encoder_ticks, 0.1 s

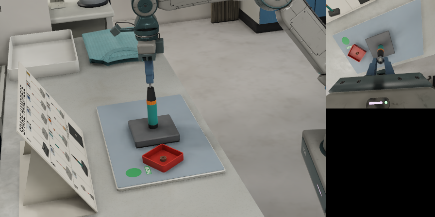R joints 29 35 39 68 -21 84 -173, 632 -65 204, -1 1 -100, -1 -100 -1, 21. Torso joints 407. Base. Camera 529 1363 852, 4 -88 -47, -100 -2 -5
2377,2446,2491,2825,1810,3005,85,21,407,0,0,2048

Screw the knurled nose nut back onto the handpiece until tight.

2376,2447,2490,2827,1810,3002,86,0,407,0,0,2048
